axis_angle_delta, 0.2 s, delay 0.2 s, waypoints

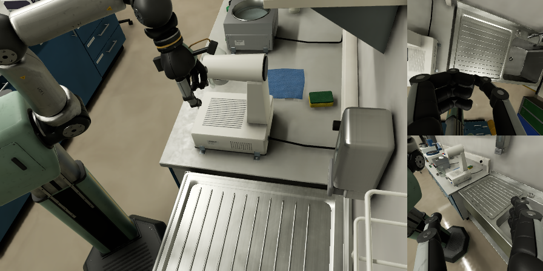R 511 -81 1356, -20 87 -45, 98 21 -2, 126, tips 0 -75 145, 23 74 147, 0 74 147, -23 74 147. L 347 559 1448, 29 7 -96, 80 -57 20, 0, tips 0 1 144, 23 -11 108, 0 -12 109, -23 -11 108. Camera 894 411 1997, -62 16 -77, 45 87 -18

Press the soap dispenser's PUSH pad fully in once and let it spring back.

right position: 0.1 0.1 0.0
left position: 6.3 5.7 -6.0; rotation: 0.73 -0.59 0.35 9.4; thumb: 0.0 -0.1 0.1; index: 0.0 0.0 0.0; middle: 0.0 0.1 0.0; ring: 0.0 0.0 0.0
